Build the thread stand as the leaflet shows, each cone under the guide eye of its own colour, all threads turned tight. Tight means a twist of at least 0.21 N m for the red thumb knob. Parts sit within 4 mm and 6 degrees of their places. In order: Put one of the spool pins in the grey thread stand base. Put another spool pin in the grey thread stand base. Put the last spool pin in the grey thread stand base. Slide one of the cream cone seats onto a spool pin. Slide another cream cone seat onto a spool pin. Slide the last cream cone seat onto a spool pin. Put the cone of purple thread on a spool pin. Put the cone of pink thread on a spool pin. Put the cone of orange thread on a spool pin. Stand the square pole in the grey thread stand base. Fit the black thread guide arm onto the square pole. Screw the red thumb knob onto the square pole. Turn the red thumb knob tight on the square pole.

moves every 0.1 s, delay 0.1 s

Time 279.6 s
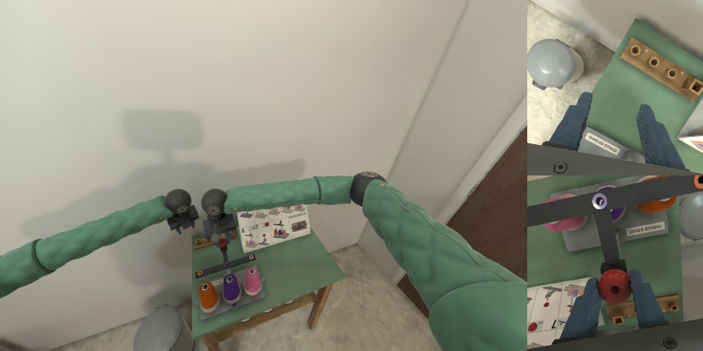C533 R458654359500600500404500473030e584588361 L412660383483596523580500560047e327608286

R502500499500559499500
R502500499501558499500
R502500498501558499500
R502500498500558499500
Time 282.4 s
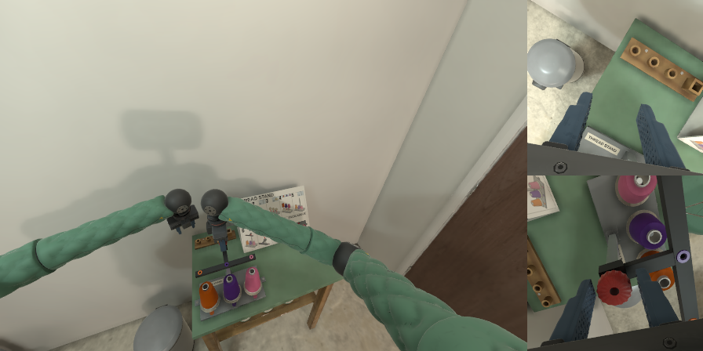C533 R458655359501600500526499404043e573645336 L412660383483596523580500560047e327608286

R501499499500454501500e509476517
R501498500500444501500
R502498499499444500500
R501498499499443500500
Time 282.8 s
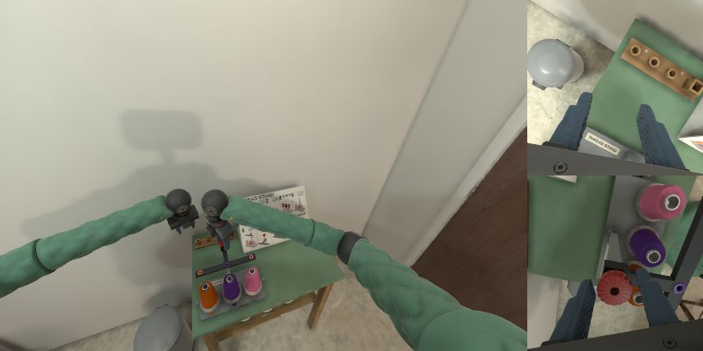C533 R458655359501600500577500437043e577637341 L412660383483596523580500560047e327608286

R501498499499443500500
R501498498500444501500
R501498498500444501500
R501498499499442500500e503477511
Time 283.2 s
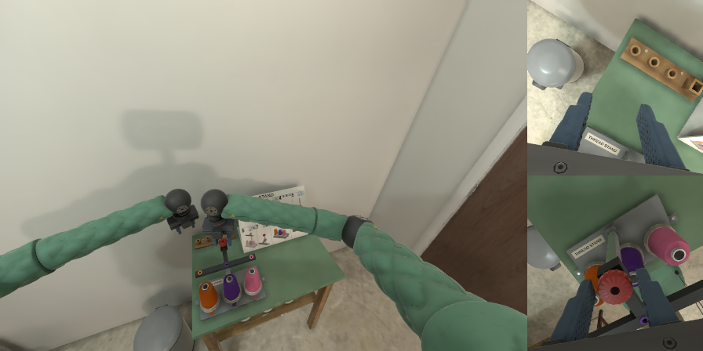C533 R458655359500600500599500512043e581624348 L412660383483596523580500560047e327608286

R501498500499442500500
R501499499499443501500
R501499499500443501500
R501498499500443501500
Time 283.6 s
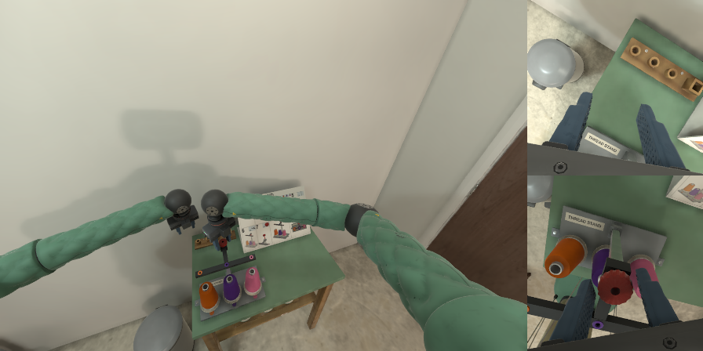C533 R458655359500600499558500581043e583615353 L412661383483596523580500560047e327608286

R501498498500443500500
R501498498499443500500
R501498499499442500500
R501498500500443500500
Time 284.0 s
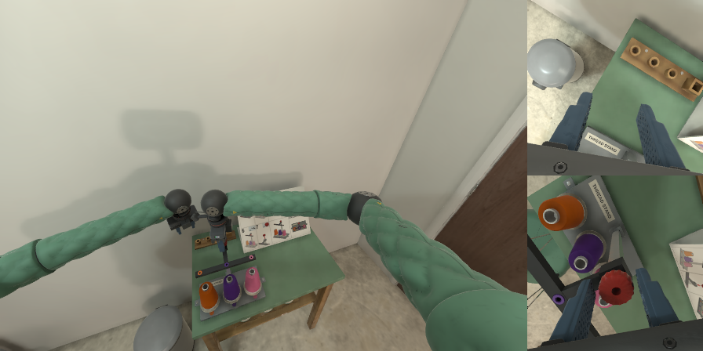C533 R458655359501600500480501598043e584605357 L412660383483596523580500560047e327608286

R501499499500443500500
R501498498499443500500
R501498499499443500500
R501498499499443501500e497488504
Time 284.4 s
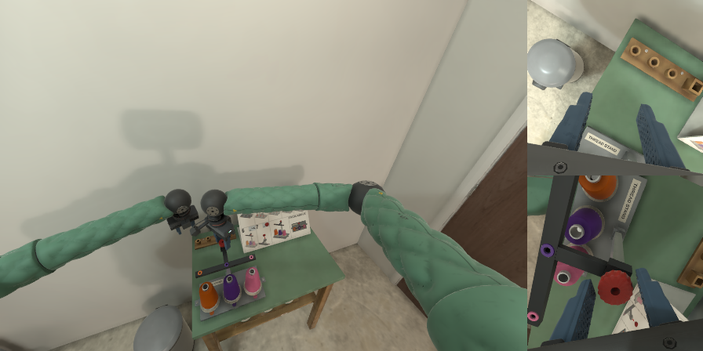C533 R458655359501600500414501552043e584596359 L412660383483596523580500560047e327608286

R501498499499444501500
R502499498500443500500
R501498499500444500500
R501499499499443500500
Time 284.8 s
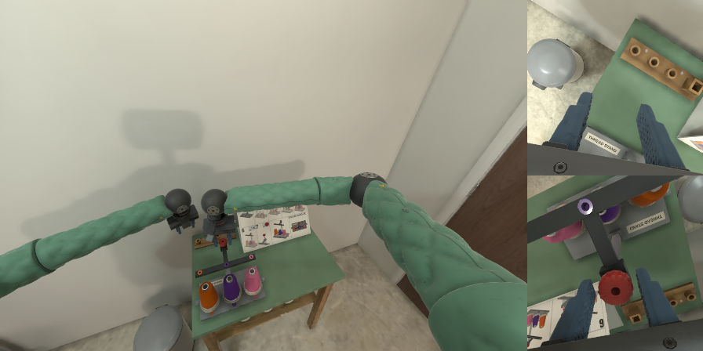C533 R458654359501600500403501474043e584589361 L412660383483596523580500560047e327608286

R501498499499442500500
R501498499500442500500
R501498499500447501500
R501498499500465500500
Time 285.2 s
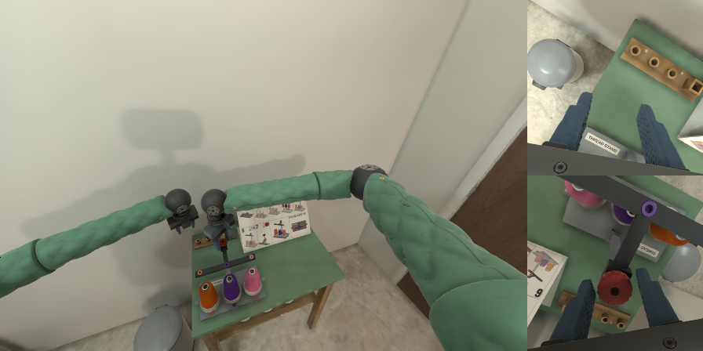C533 R458654359501600500453500412043e583582362 L412660383483596523580500560047e327608286

R501499498500486500500
hold
R501498499500500500460
R501498499500500500460
R501499499500501500460
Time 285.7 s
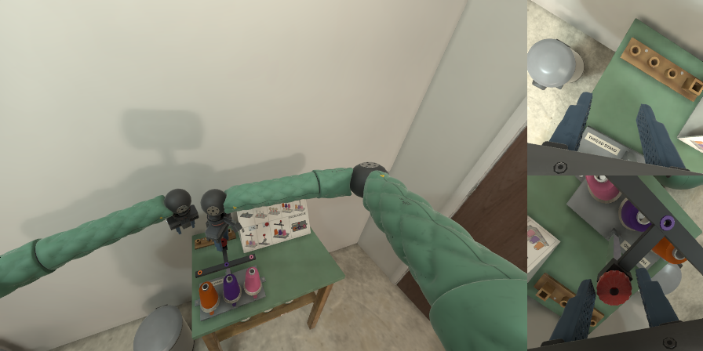C533 R458654359501600500473500404043e582580363 L412660383483596523580500560047e327608286

R501499499500501500460
hold
hold
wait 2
R502499499500522500500
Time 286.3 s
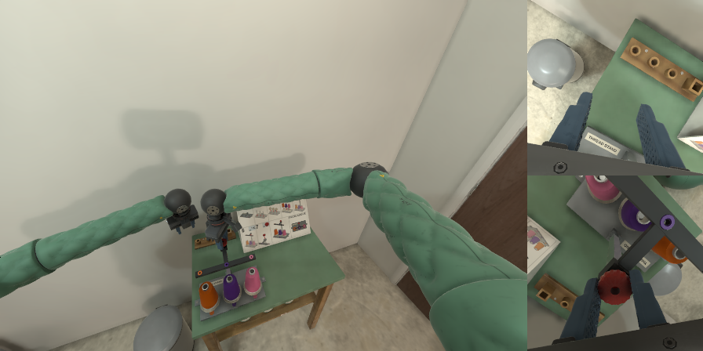C533 R458654359501600500472500404031e582580363 L412660383483596523580500560047e327608286

R502499499500545500500
R501499499501557500500
R501499499501558500500
R501499499501558500500
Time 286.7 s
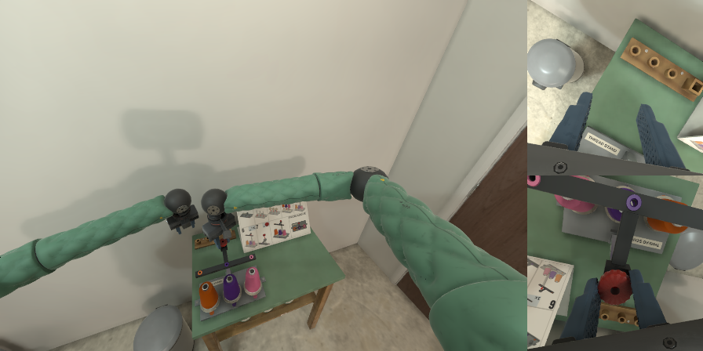C533 R458654359500600499423500437030e583584362 L412660383483596523580500560047e327608286

R501499498501558499500
R501499498500558499500
R502499499500558499500e497522495
R502499499500556499500
